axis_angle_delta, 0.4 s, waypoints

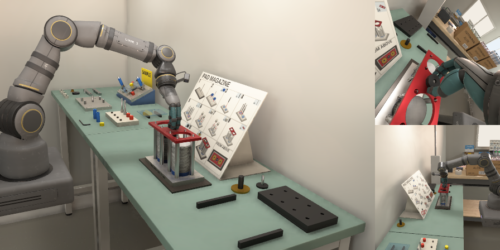R 481 -96 1010, 1 0 -100, -22 -97 -1, 28, tips 12 18 104, 20 58 105, 5 58 105. Base. Camera 8 -1090 1340, 44 85 -29, 89 -46 3

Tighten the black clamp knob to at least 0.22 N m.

position: 0.1 0.1 0.1; rotation: -0.01 0.01 -1.00 44.4; gripper: 1.3; thumb: 0.4 1.2 -0.2; index: 0.0 -0.4 -0.1; middle: 0.0 -0.3 -0.1
base: 0.0 0.0 0.0
